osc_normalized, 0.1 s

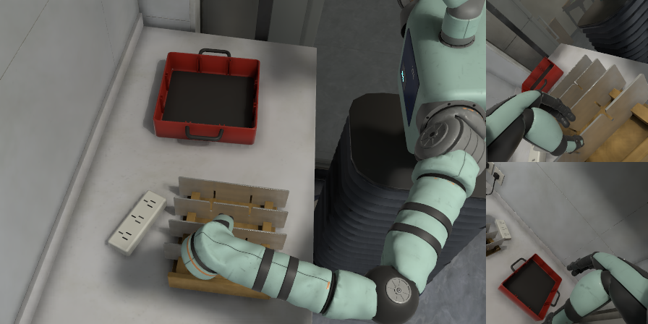R 350 -63 483, 0 0 -100, 100 0 0, 81, tips 13 -10 103, 18 89 104, 3 90 105. L 486 382 121, 0 0 -100, 1 100 0, 22, tips 13 -22 105, 20 -56 105, 5 -57 105. Base. Camera 462 786 964, 0 -59 -81, -99 -10 7

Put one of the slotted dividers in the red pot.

[0.000, 0.000, 0.000, 0.000, 0.000, 0.000, -1.00, 0.000, 0.000, 0.000, 0.000, 0.000, 0.000, 0.000, 0.000, 0.000, -0.008, -0.007, -0.055, 0.000, 0.000, 0.000, 0.46, 0.000, 0.000, 0.000, 0.000, 0.000, 0.000, 0.000, 0.000, 0.000, 0.000, 0.000, 0.000]
